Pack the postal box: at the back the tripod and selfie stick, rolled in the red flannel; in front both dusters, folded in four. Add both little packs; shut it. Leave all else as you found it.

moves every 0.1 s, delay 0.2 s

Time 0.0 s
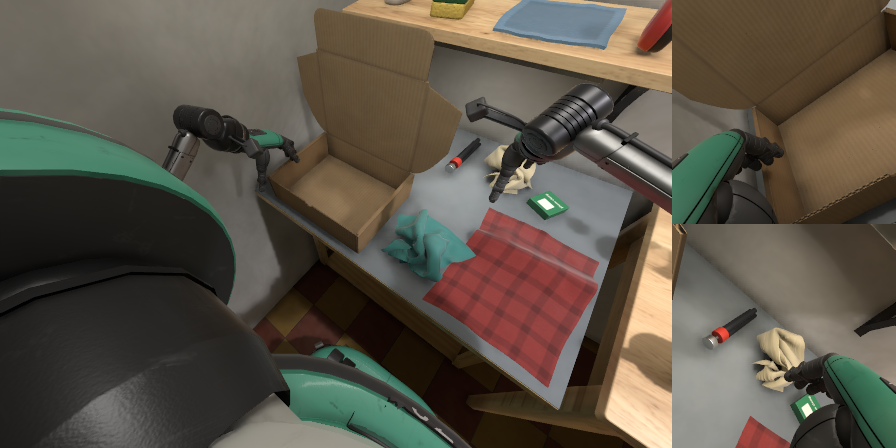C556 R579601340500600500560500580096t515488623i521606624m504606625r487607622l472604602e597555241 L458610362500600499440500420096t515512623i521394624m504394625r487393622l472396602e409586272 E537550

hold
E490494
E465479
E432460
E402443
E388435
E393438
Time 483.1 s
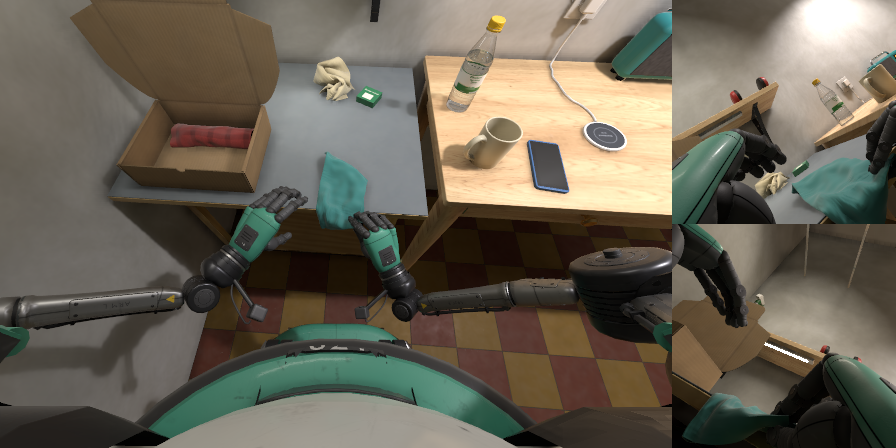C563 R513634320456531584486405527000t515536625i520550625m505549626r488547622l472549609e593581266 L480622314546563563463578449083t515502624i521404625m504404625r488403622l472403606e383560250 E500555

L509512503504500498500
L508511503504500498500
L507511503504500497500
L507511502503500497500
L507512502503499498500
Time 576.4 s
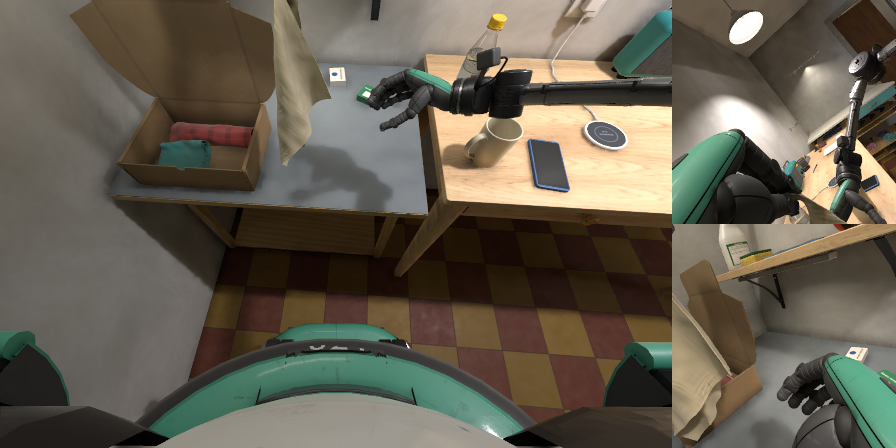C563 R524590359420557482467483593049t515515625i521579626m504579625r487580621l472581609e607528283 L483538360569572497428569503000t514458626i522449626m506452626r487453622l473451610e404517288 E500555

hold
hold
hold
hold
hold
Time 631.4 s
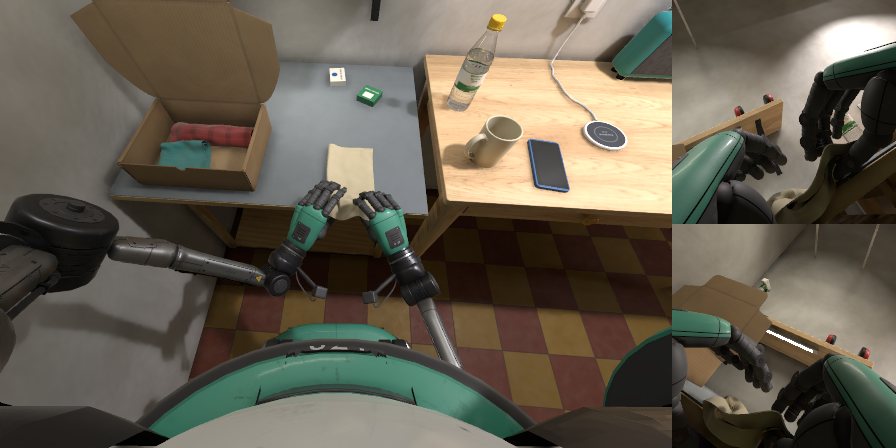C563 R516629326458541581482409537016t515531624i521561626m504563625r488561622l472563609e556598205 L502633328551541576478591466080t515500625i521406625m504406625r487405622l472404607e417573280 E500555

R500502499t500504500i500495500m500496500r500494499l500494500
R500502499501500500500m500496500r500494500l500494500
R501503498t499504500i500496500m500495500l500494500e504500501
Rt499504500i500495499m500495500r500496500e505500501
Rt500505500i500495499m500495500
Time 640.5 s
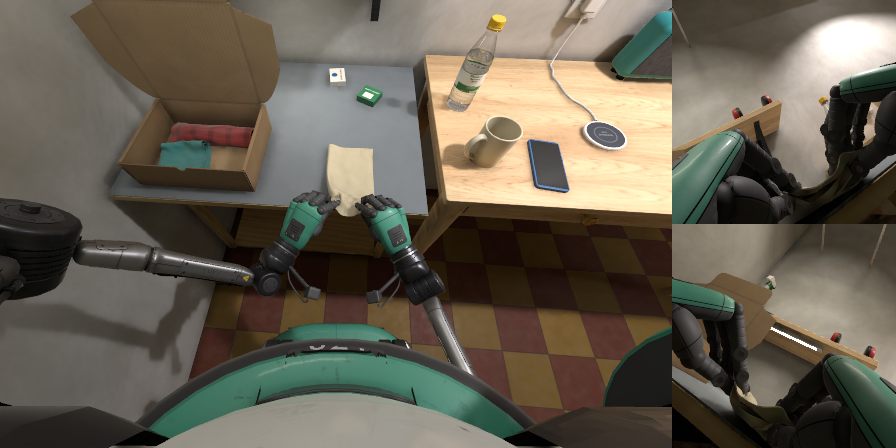C563 R516628326457545578478411540000t515537625i520551626m504552626r488547622l472549610e561598205 L500628326551546573473589463000t513455623i524446627m503455625r487453622l472451609e408569277 E500555

R502490504495498497500 L499489499495501504500
R501490504495498497500 L500489500496501503500
R501491505495499497500 L500489501496501503500
R501492505495500497500e519498508 L500490501496500503500
R501492505495500497500e520497510 L499490503495500503500
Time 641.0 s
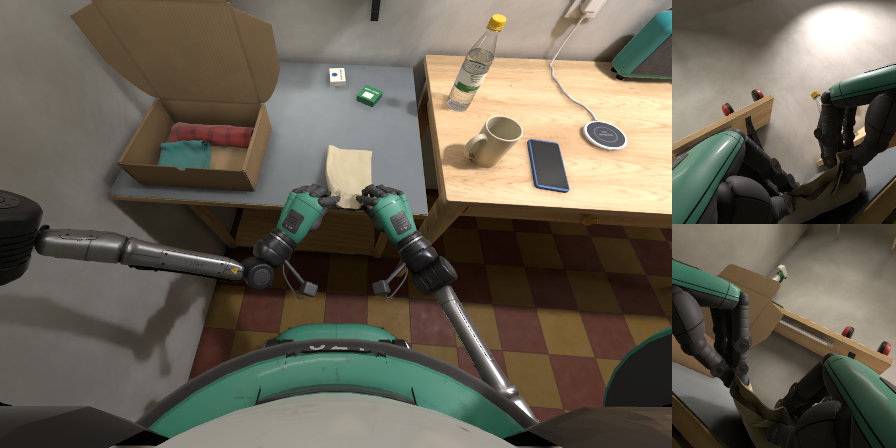C563 R517623328458555572472416547000t515538625i521551626m504551626r488547622l472549610e572597206 L500622325549555568467583456000t513455623i524446627m503455625r487453622l472451609e403563278 E500555

R501491505496500497500e524496513 L499489504495500503500
R501491506496500497500e527494517 L500489505496500503500
R502492507495500497500 L500490506496500503500
R502493507495500497500 L500490508496500503500
R501494506495500497500 L500491508495500504500
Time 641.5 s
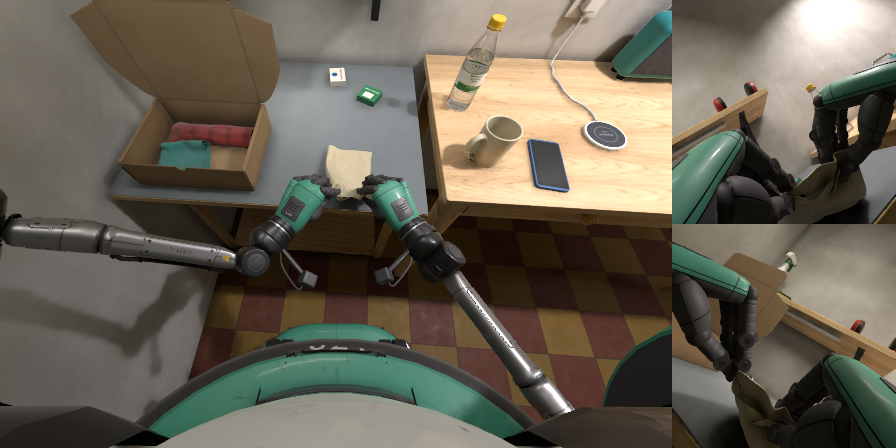C563 R517619330460563566468423554000t515539625i521552626m504551625r488547622l472549610e584595213 L500617327545563563463577449000t513455623i524445627m503455625r487453622l472451609e399557278 E500555

R501494507496500497500 L499491508495500504500
R501494507496500497500 L499491508496500503500
R501495507495500497500 L500493509496500503500
R502496507495501497500e522484529 L500494508496500503500
R502497508496501497500e518484527 L500494508496500503500e501488505
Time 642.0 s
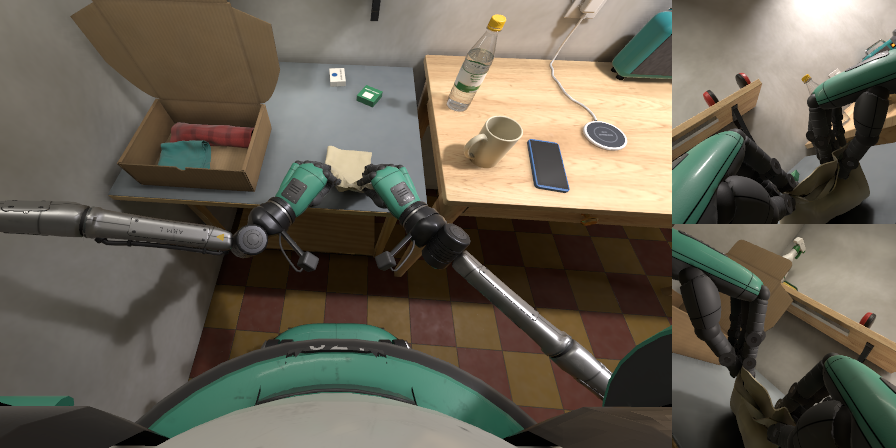C563 R517616334463570561464429560000t515539625i521552626m504551625r488547622l472549610e598589225 L500613331541571557458571443000t513454623i524445627m503455625r487453622l472451609e398552279 E500555

R502498508496500497500e513486524 L499495508497500503500
R502498508497500498500e510487521 L499495509497500502500
R501498508497500498500e509488521 L499496509497500502500
R501497509497500497500e508488520 L499495510497499502500
R502498509496500497500e507488520 L499496511497499503500
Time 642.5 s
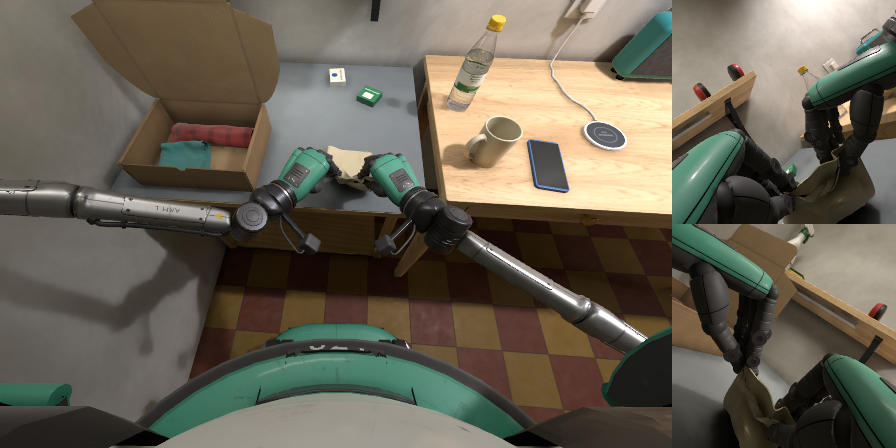C563 R518615337467576556461435566000t515539625i521552626m504551625r488547622l472549610e606582239 L501611335538576552454565439000t513454623i524445627m503455625r487453622l472451609e398547282 E500555

R502498509496500498500e506488519 L499496511497500503500
R501499509497500498500e505487519 L499496511497500502500
R501499509497500497500e505485520 L499496511497500502500
R501499509497500497500e505482522 L499497512497500502500
R501499509497500498500e506477526 L499498512497500503500
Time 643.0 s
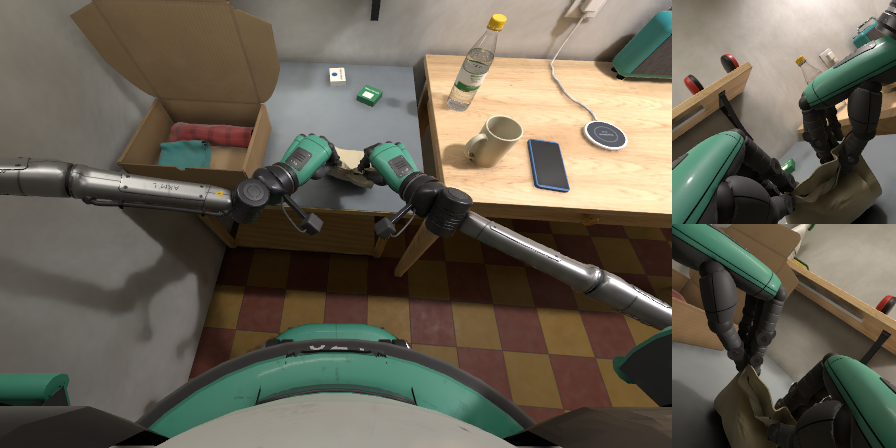C563 R518613341469581551459441569000t515539625i521552626m504551625r488547622l472549610e610576249 L501609340535581548452559435000t513454623i524445627m503455625r487453622l472451609e399543284 E500555

R501499509496500498500e506471530 L499497512497499503500
R501500509496500498500e504468531 L499497512497499502500
R502500509497500497500e502466530 L499498512498500502500
R502501510497500498500e499470526 L499499512498500502500
R502501510498500498500e497475522 L499499512
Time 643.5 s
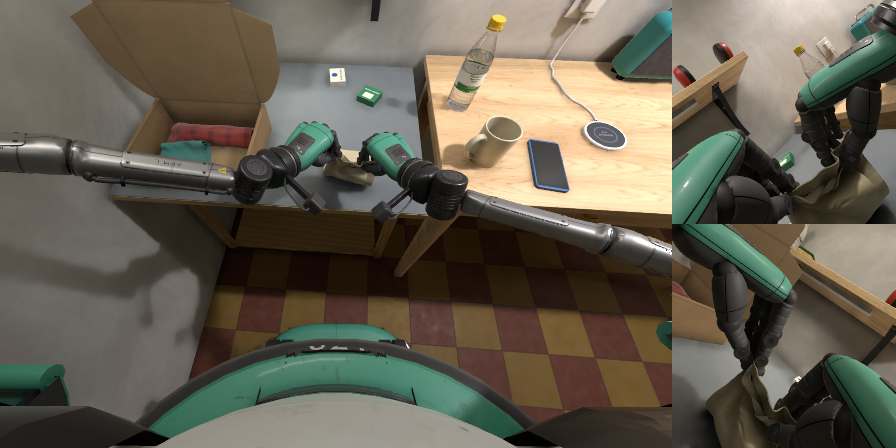C563 R517613345472584546457446573000t515539625i521552626m504551625r488547622l472549610e612563263 L501608346531585543450553432000t513454623i524445627m503455625r487453622l472451609e402539287 E500555

R501502509498500498500e496479519 L499499513499499502500
R502503509498500498500e495481517 L498500513499499502500
R502503510498499498500e494481516 L498502513499499501500
R501503510498499498500e492482516 L499503513498500501500
R501504509498500498500e492483515 L498503514
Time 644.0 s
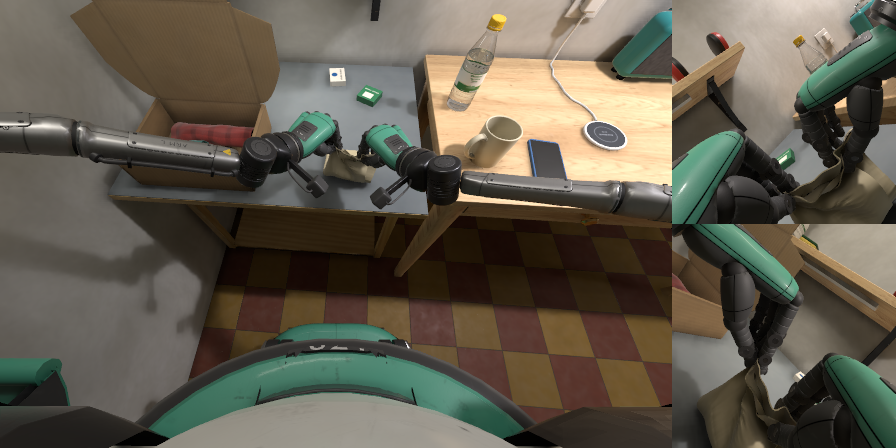C563 R518613350474587543456450575000t515540625i521552626m504551625r488547622l472549610e611551274 L501609351529587540448549430000t513454623i524445627m503455625r487453622l472451609e405536289 E500555

R501504509498500499500e491484514 L498503514499500502500
R501505509498500499500e491485513 L498503513499499502500
R501505509498500498500e490486513 L498503513499499501500
R501505508498500498500e490487512 L498504512499499501500
R501505508498500498500e491488510 L498504512499499502500
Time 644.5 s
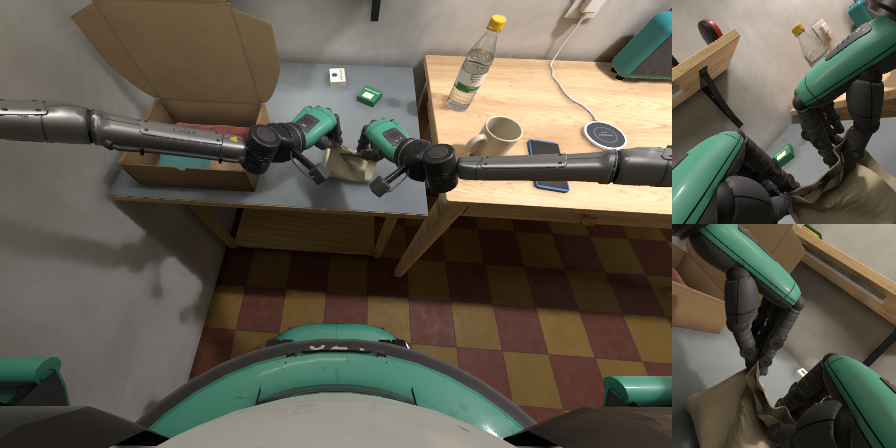C563 R518615355475588540455453576000t515540625i521552626m504551625r488547622l472549610e606542281 L501611358527589537447546429000t513454623i524445627m503455625r487453622l472451609e409536292 E500555

R501505507e492493508 L498504512
R501506507499500498500 L498505511499500501500
R501507506 L498506511
R501507506499499499500 L498506511
R501508506498499499500 L498507510500499501500
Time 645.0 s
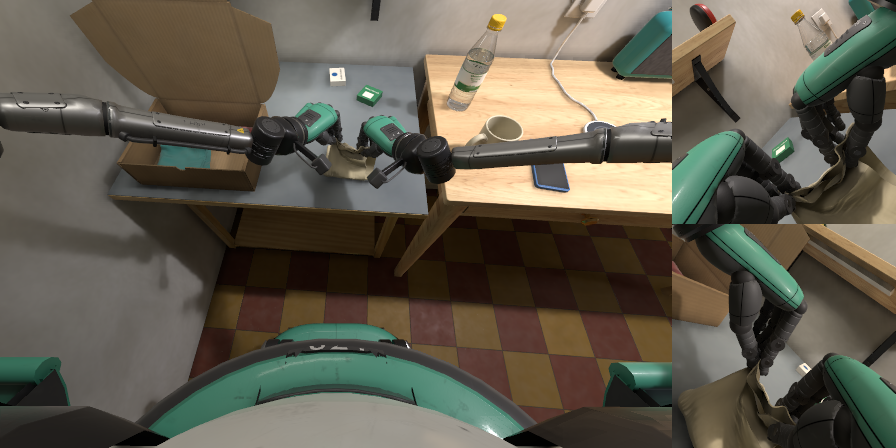C563 R518617359478590538455456578000t515540625i521553626m504551625r488547622l472549610e602538286 L501614363526590535446543428000t513454623i524445627m503455625r487453622l472451609e412536294 E500555

R501508506 L498507510
R501509505 L498508510500499501500
R501509505499500499500 L498508509
R501508505 L497508509500500501500
R501508504499500499500 L497508509499500501500
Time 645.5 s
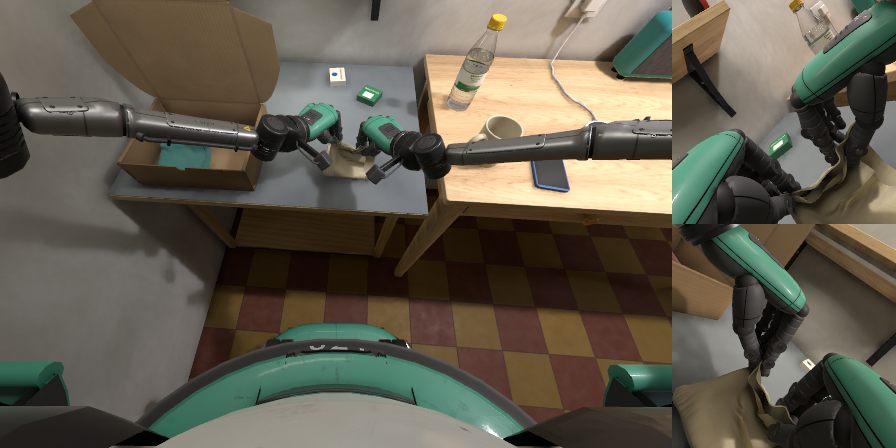C563 R518620363478591536454457578000t515540625i521553626m504551625r488547622l472549610e600540288 L502618367525591534446542427000t513454623i524445627m503455625r487453622l472451609e416539295 E500555

R501508504 L497508509500499501500
R501507503499499499500 L497509508
R501507503 L497509507
R501506503 L497508507
R501506503 L497509507
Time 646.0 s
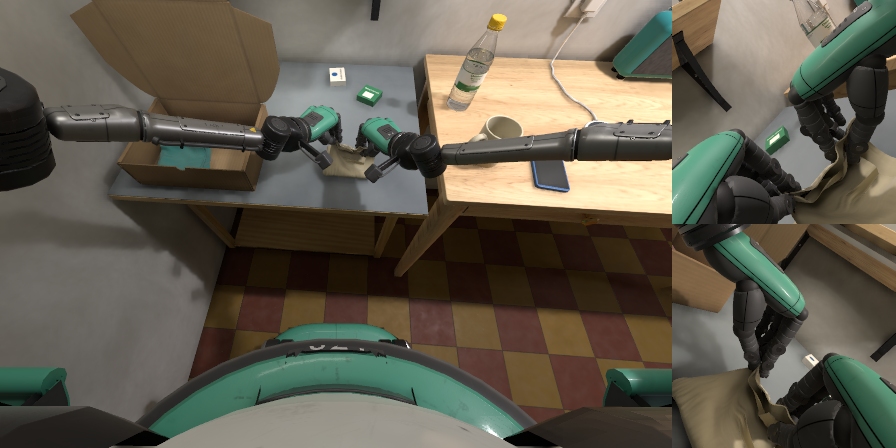C563 R519624365479591535454459579000t515540625i521553626m504551625r488547622l472549610e597542289 L502623371524591533445541427000t513454623i524445627m503455625r487453622l472451609e419543296 E500555

R501506502 L497509507
R501504501
hold
hold
hold
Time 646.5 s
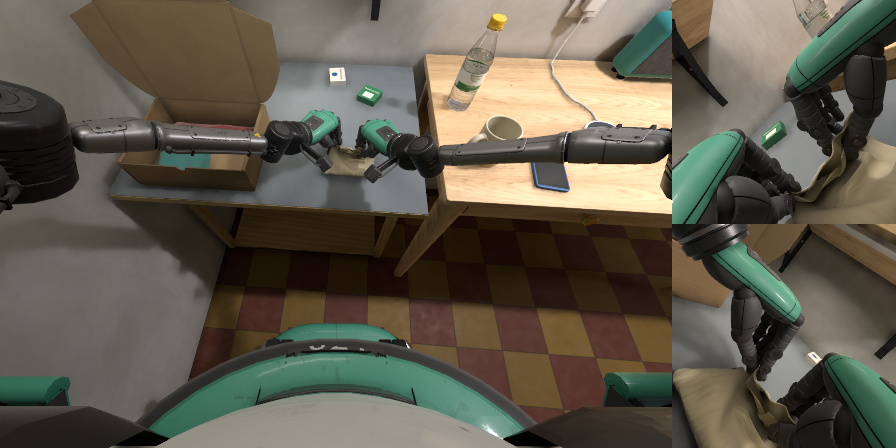C563 R519626367479591535454459579000t515540625i521553626m504551625r488547622l472549610e596544289 L502627373524591533446541427000t513454623i524445627m503455625r487453622l472451609e421547295 E500555

R501500499t503527488i499482493m500493497r500501500l500501500 Lt505478489i496519492m502504497r500498500l500499500
R501499499t501512494i500495498m500501499r499508500l500506500 L497499502t504493496i497506498m501495500r500493500l499493500
R501498500500500499500t500495499i501505499m500511500r500514500l499514500 L497498502t502511501i498495499m500488501r499481502l500484500
R501498500t500489500i503511500r500512500l500515500 Lt501518502i498493499m500485501r500487500
R500498500t499487500i502511498m500513500r501508500 L498498501t500520502i498489498m500485501r501492499
R500498499m500506500r500506500l501506500 L500498500i499492498m500488500r501495499l501494500
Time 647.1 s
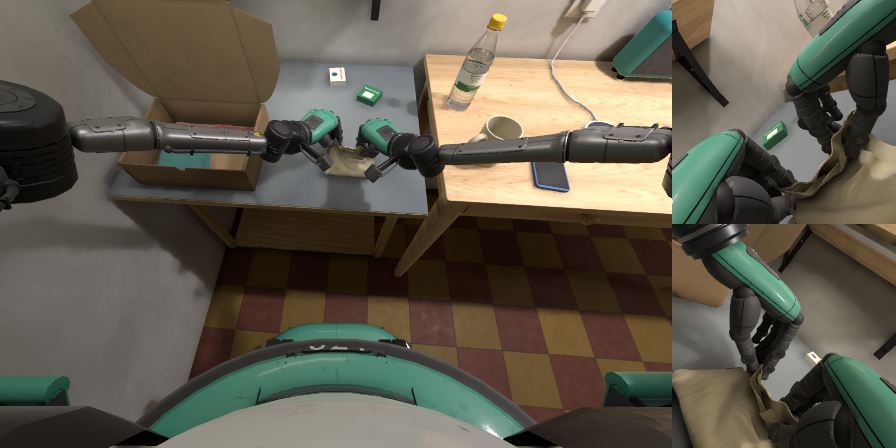C563 R519626367479591535454459579000t516540624i520556627m504553625r487554621l472555610e596543289 L501627373524591533446541427000t515455623i523441628m504451624r487446622l471444609e420547295 E500555

Rt500497500i500502499 L500498499t500504500i500497499m500494500
R500499500 L500498499t500499500i500501500
R500499501t500503500i500501500r500499500l500499500 L500498501
R500499503t501507499i500499500m500499500r500497500l500496500 L500498502i500501500
R501499504t501511498i500498500m500498500 L500498503m500501500
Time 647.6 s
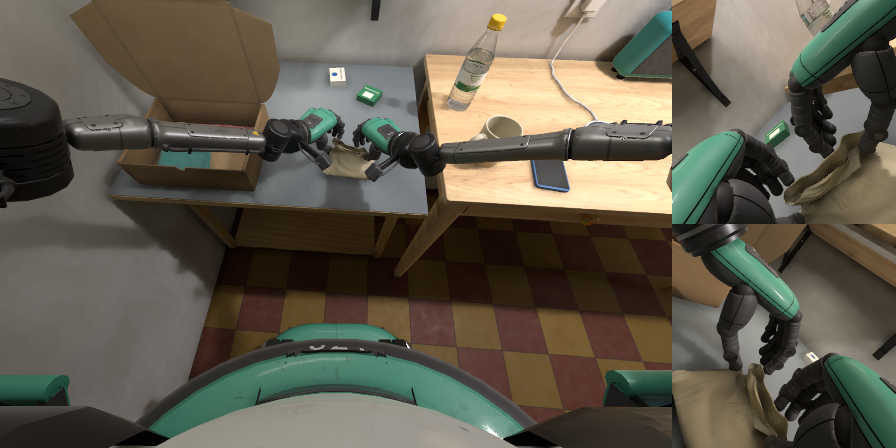C563 R519625367480591535453459579021t515528624i521565625m504564625r488564622l473567610e596543289 L501626373524591534446541427024t515473625i521433625m504434625r488434622l473432609e420546296 E500555

R501499506t501510497i500496499m500498499 L500499504
R501499507t500506498m500498499r500498500 L500499505
R501499507t500501500i500499500m500499500r500498500l500498500 L499499505
R501499507t500497502i500501501 L499498505
R501499507t500495502i500502501 L499498505
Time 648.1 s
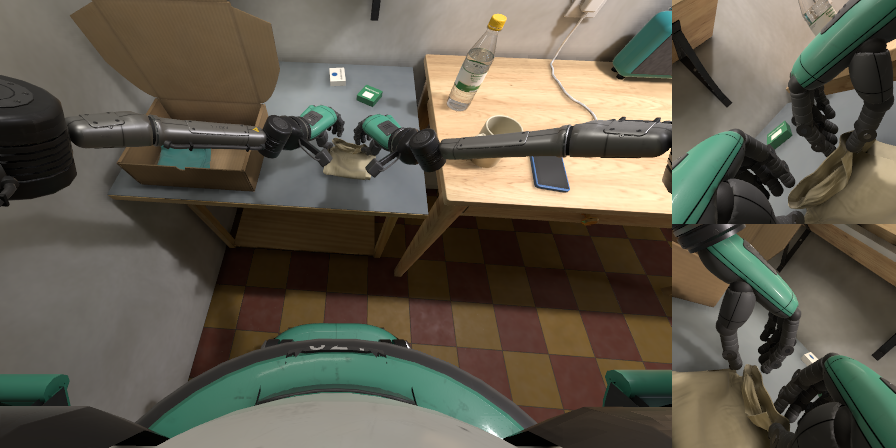C563 R520625370480591535453459579007t516540622i521562624m504562624r488561621l473563610e595543290 L501625375523591534446541427022t515472625i521435625m504435625r488434622l473432609e421546296 E500555

R501500507r500499500 L499498505
R501499506r500498500l500499500 L500498504
R502499506 L500498504
R502499507t499494501m500502501r500506500l500506500 L499497505
R502499506e495498503 L499497505
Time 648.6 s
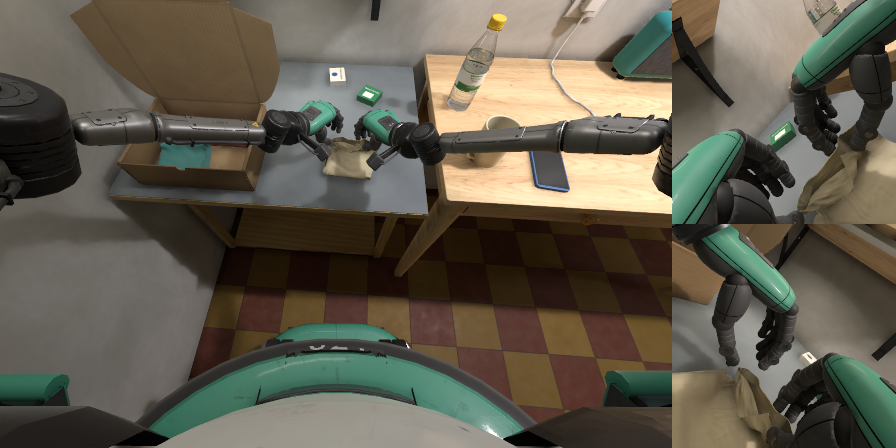C563 R520625373480591535453459579013t516535624i521564625m504562625r488559622l473561610e594543291 L501625378524591533446541427022t515472625i521435625m504435625r488434622l473432609e422546296 E500555

R502499506e495496503 L499497504
R502498507t500498500m500501500 L499498503
R502498506 L499498503
R502496506 L499496503
R503495506 L498494502
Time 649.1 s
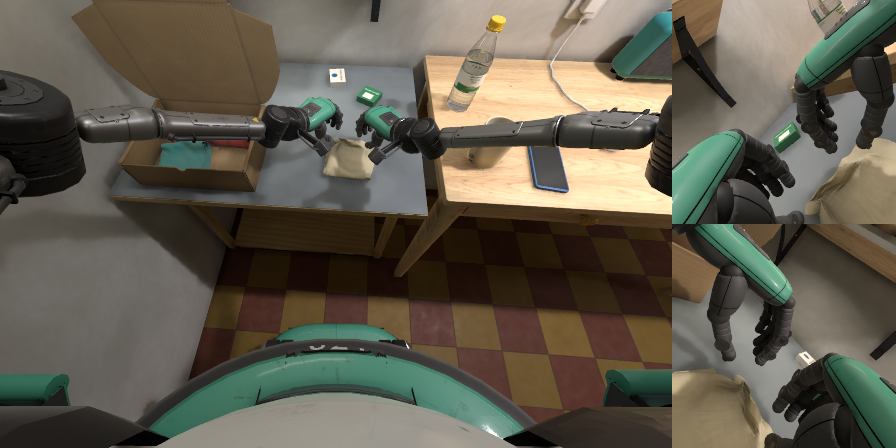C563 R521625377480591535453459579019t515530624i521564625m504564626r488565622l473567610e592543292 L500624381524591534446541427022t515472625i521435625m504435625r488434622l473432609e423546297 E500555

R503492506e498492503 L497493501
R503490505e499489503 L497491502
R504488505e500489502 L497490502
R505489505e500489501 L498491501
R503492504 L499494501
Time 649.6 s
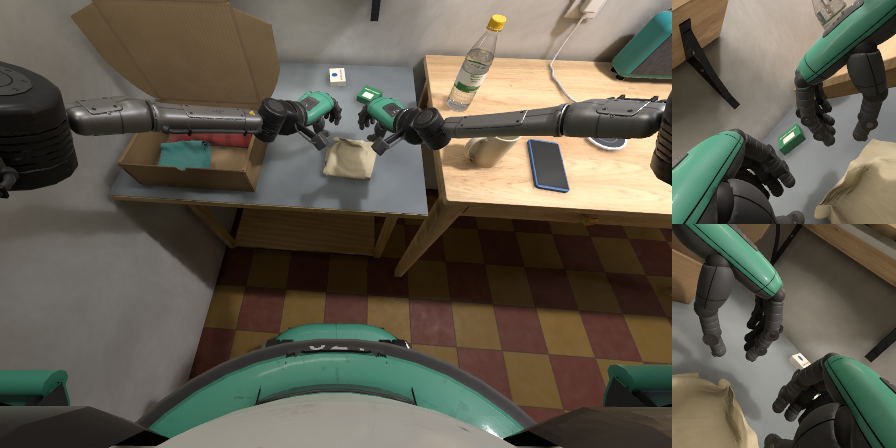C563 R523621380480591535453459579020t515529624i521564625m504564625r488565622l473567610e591540293 L499620382524591534446541427022t515472625i521435625m504435625r488434622l473432609e422543297 E500555

hold
hold
hold
R507495499500497500500 L503495493498497501500t500502500i500498500m500497500r500498500l500498500
R514490498500495500500e515498492 L505491487496495501500t500507500i500494500m500493500r500494500l500494500e508470507
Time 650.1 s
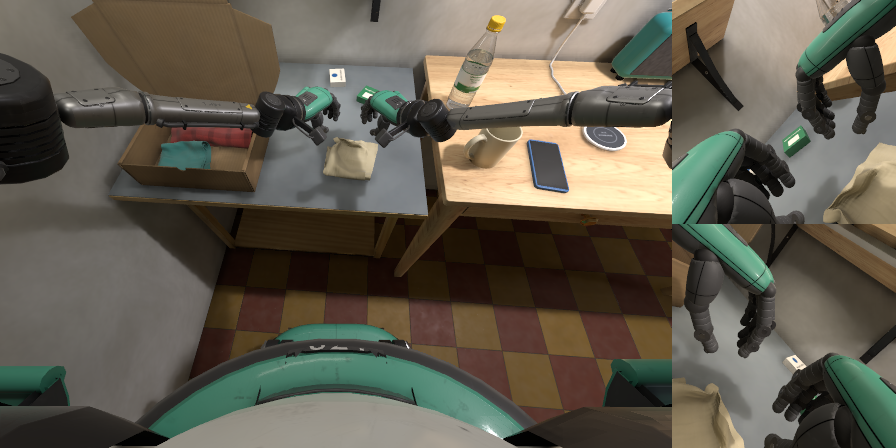C563 R524619382480591535453459579020t515529624i521564625m504564625r488565622l473567610e591537293 L498618382524591534446541427022t515472625i521435625m504435625r488434622l473432609e422541297 E500555

R518489497500494500500e517499490 L506490485495494502500l500494500e510468507
R517490497500494500500e517503489 L506493485495494503500e509475504
R516492497500495501500 L506496485496494503500e508482503
R514492496500495501500 L507497485496494502500e506488502
R514492495500495500500 L508499483495492502500e505492501
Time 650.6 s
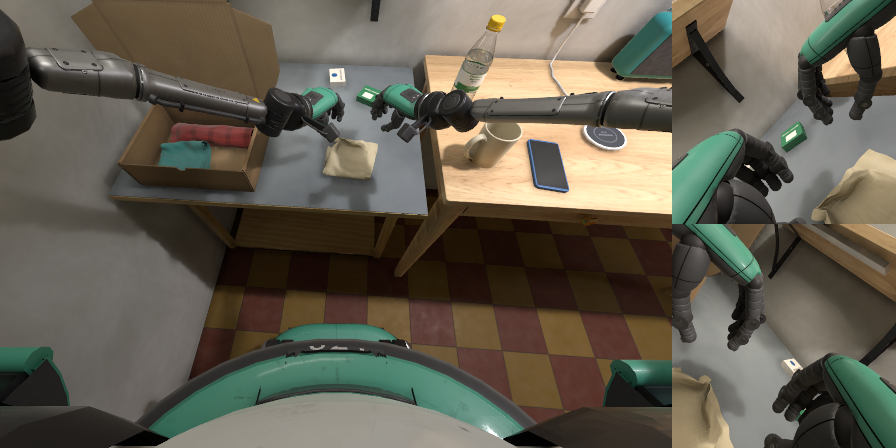C563 R531614381477591533446460574020t515529624i521564625m504564625r488565622l473567610e597537290 L500615376518594529452534419035t515478625i521429625m504428625r488428622l473426609e425530300 E500555

R514492495500495499500 L508499483494491502500e505495501
R513493494500495500500 L508501482494491502500e505499501
R512494494499495500500 L509504481494491503500e504503501
R512495493499495500500 L510505480494491503500e506507502
R511495493499495500500 L509506481494491502500
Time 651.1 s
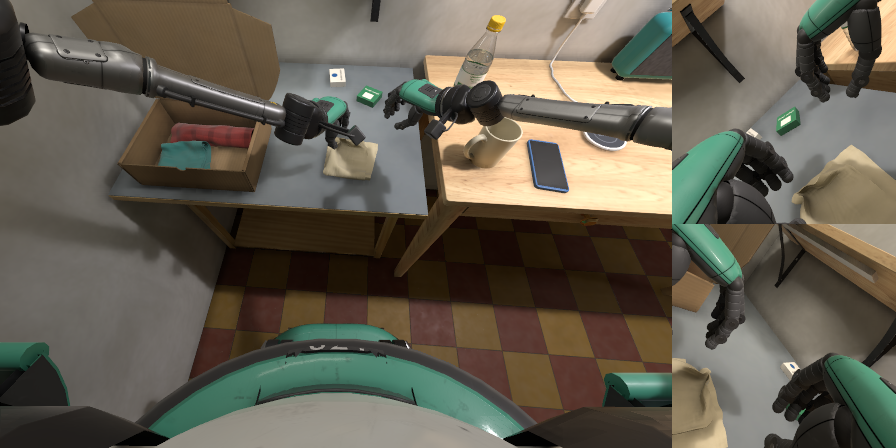C563 R539610378474592531440460569020t515529624i521564625m504564625r488565622l473567610e605541283 L504615366510597522464524410035t515478625i521429625m504428625r488428622l473426609e427526300 E500555

R510495493500495500500 L508505484495491502500
R509495493500496500500 L508506486495491502500
R507496494500497500500 L507510487495493501500
R506497495500497500500 L505513490497495501500
R505498495500497500500 L505516492498495501500
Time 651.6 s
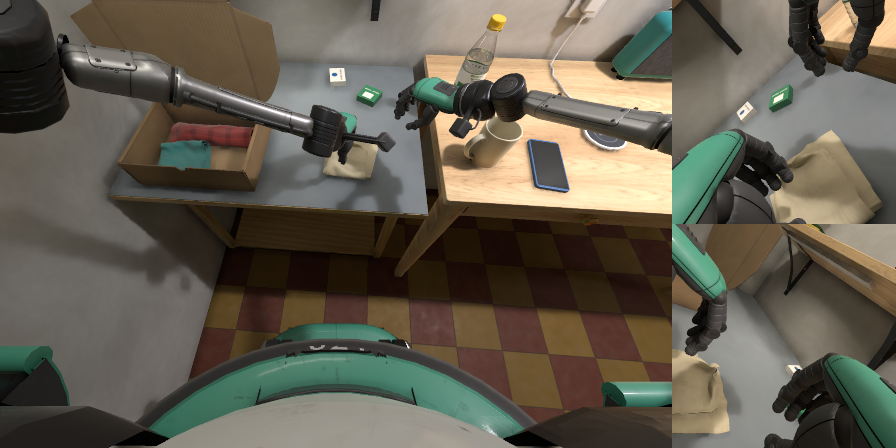C563 R544608374472592528434460564020t515529624i521564625m504564625r488565622l473567610e610543278 L508619357503599513479514403035t515478625i521429625m504428625r488428622l473426609e432529301 E500555

R504497495500498500500 L505517493498495500500
R503498497499499500500 L503512495
hold
hold
R499500499
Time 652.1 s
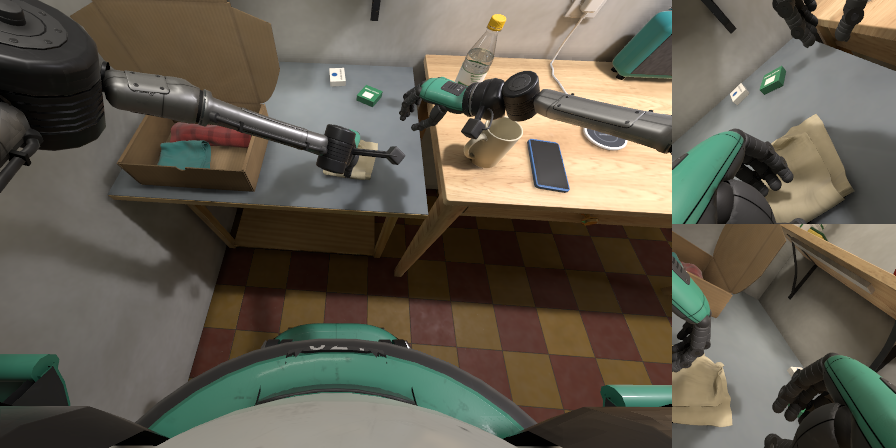C563 R546607372471592526432461562020t515529624i521564625m504564625r488565622l473567610e612543275 L510626353502599510486510401035t515478625i521429625m504428625r488428622l473426609e436534302 E500555

hold
hold
L500502500
L500504501
L500506500500500501500e500507499
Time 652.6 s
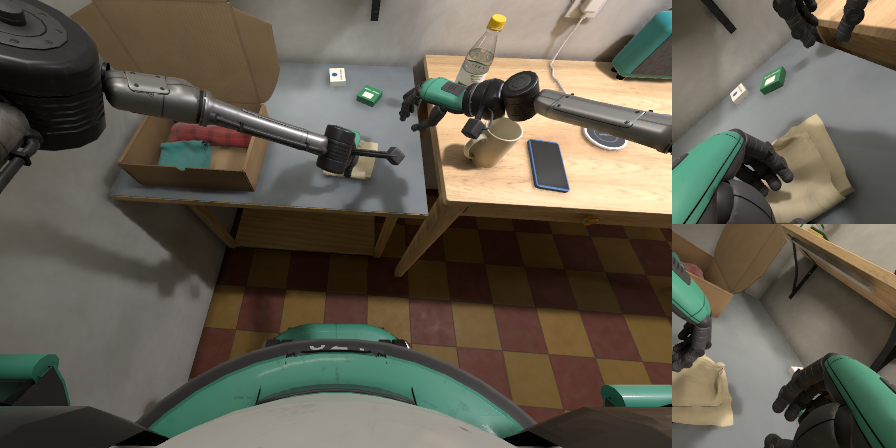C563 R546607372471592526432461562020t515529624i521564625m504564625r488565622l473567610e612543275 L510626353502599510486510402035t515478625i521429625m504428625r488428622l473426609e436534302 E500555

L500506500e499510499
L500506500e497509498
L500505500
L500504500
L500504500
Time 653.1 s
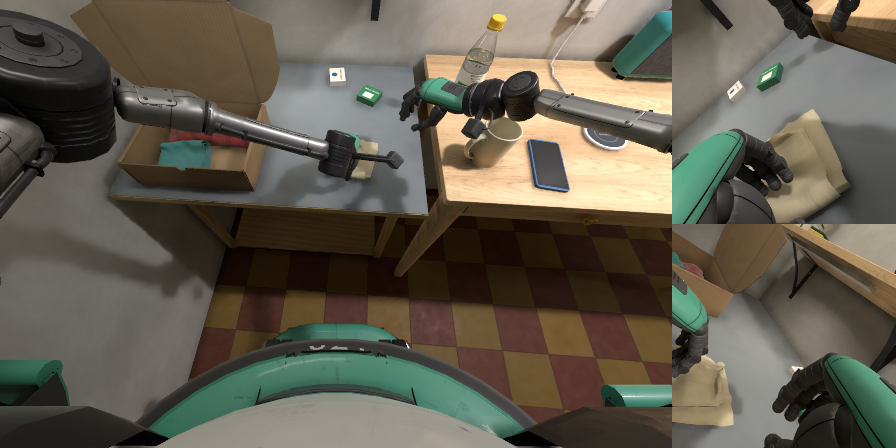C563 R546607372471592526432461562020t515529624i521564625m504564625r488565622l473567610e612543275 L510629353501600510486510402035t515478625i521429625m504428625r488428622l473426609e436538301 E500555

L500503500
L500503499
L500504499
L500503500
L501502500
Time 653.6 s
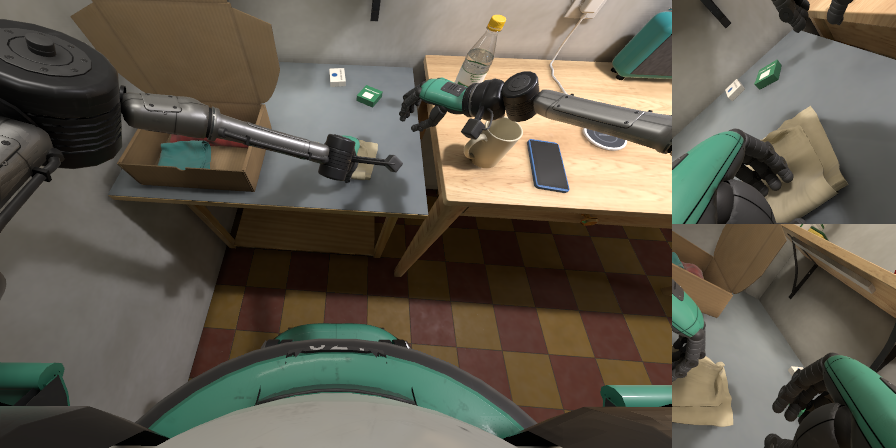C563 R546607372471592526432461562020t515529624i521564625m504564625r488565622l473567610e612543275 L510631353501599510486510402035t515478625i521429625m504428625r488428622l473426609e437540301 E500555

L501502500
L500502500e496507498
L500500500e500500500
hold
L500500500
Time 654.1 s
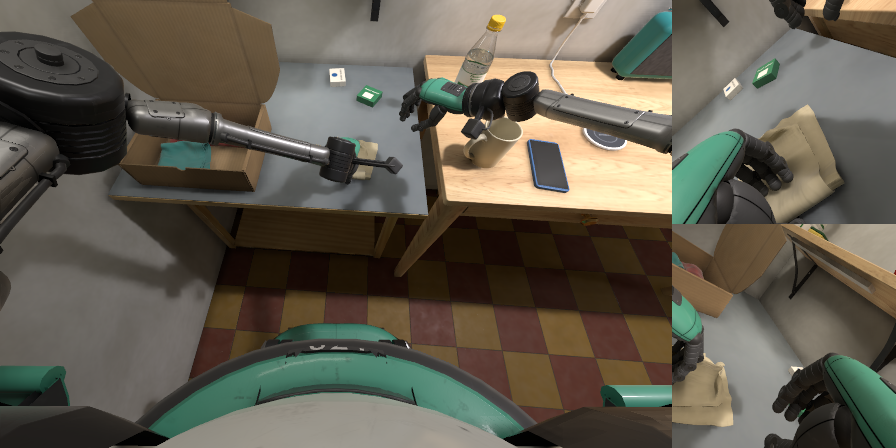C563 R546607372471592526432461562020t515529624i521564625m504564625r488565622l473567610e612543275 L511632353501599510486510401035t515479625i521429625m504428625r488428622l473426609e437542301 E500555

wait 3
Lt500496500i500501500m500502500r500503500l500501500
Lt500493500i500505500m500505500r500506500l500504500
Lm500505500
Lt500493500i500505500m500505500r500506500l500504500
Lt500495500i500505500m500505500r500506500l500505500
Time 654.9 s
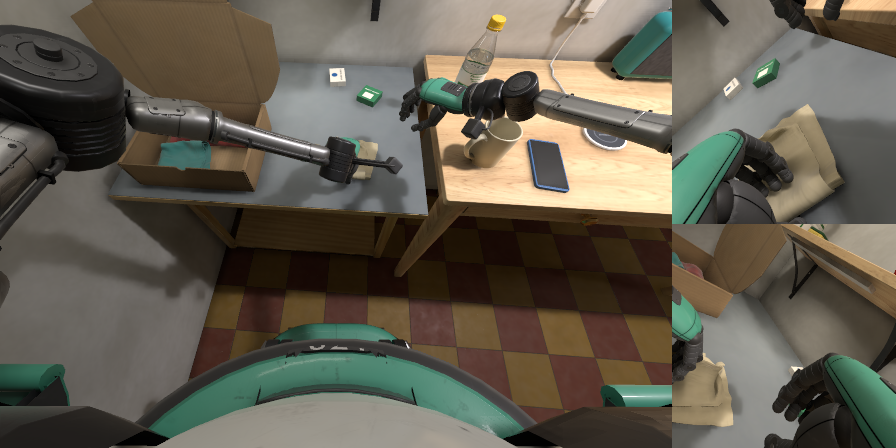C563 R546607372471592526432461562020t515529624i521564625m504564625r488565622l473567610e612543275 L511632353501600510486510401032t515477625i521430625m504430625r488430622l473427609e437541301 E500555

Lt500495500i500505500m500505500r500506500l500505500
Lt500495500i500505500m500505500r500506499l500505500
L500500500t500494500i500505500m500506500r500506499l500506500
Lt499495500i500505500m500506500r500506500l500506500
L500501500t499494500i500505500m500506500l500506500
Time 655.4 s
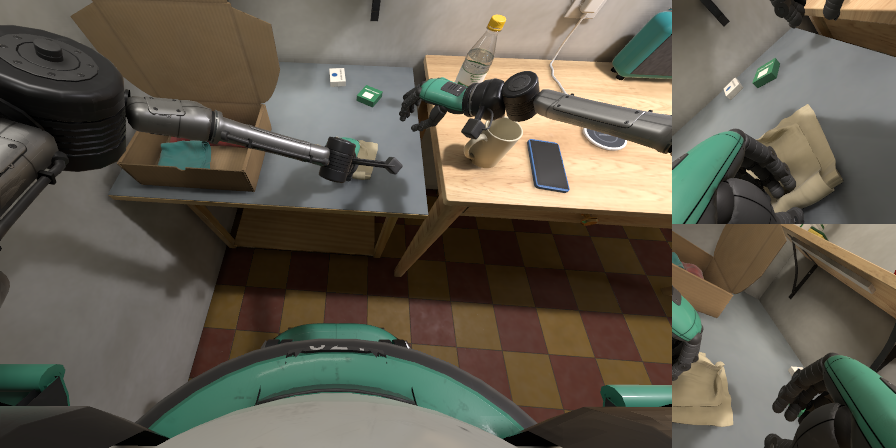C563 R546607372471592526432461562020t515529624i521564625m504564625r488565622l473567610e612543275 L511632353501599510486510402015t516468625i521438625m504438626r488440622l472434609e437541301 E500555

Lt500493499i500505500m500506499r500505500l500506500
Lt500492499i500506500m500506500r500506500l500506500
Lt500492499i500507499m500506499l500506500
Lt500495499i500508499m500506500r500505500l500506500
L499501500i500509498m500505499l501506500
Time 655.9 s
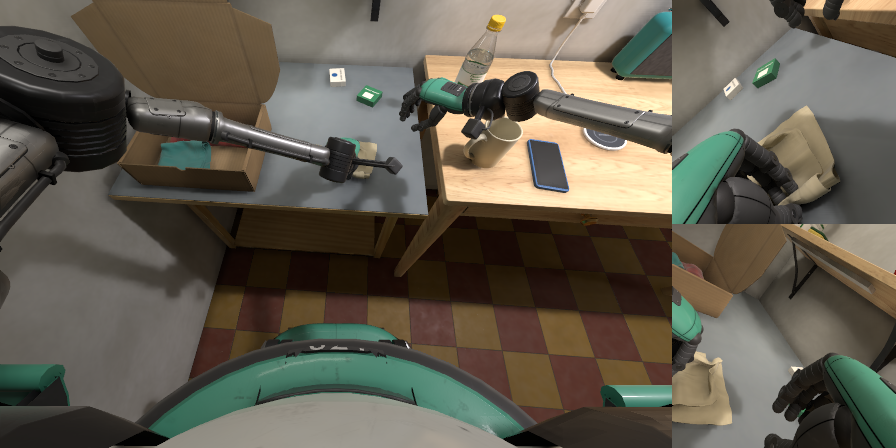C563 R546607372471592526432461562020t515529624i521564625m504564625r488565622l473567610e612543275 L511632353501599510486510402006t515464626i521443626m504445626r488448622l472444610e437541301 E500555

Lt501484495i499509497m500504498
Lt503472490i498514494m501507496
L500501499t504463484i497518492m501509495
hold
L499501500
